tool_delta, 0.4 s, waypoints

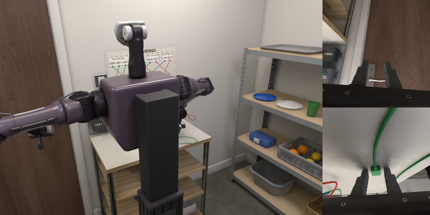R 19 776 1387, -52 74 -43, 64 0 -76, 31. L -632 581 1098, -22 65 73, -96 0 -29, 31. Base. Camera 792, -1 36 93, 100 2 0

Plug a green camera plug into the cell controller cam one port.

R501500500500500500469 L500500500 B500500500
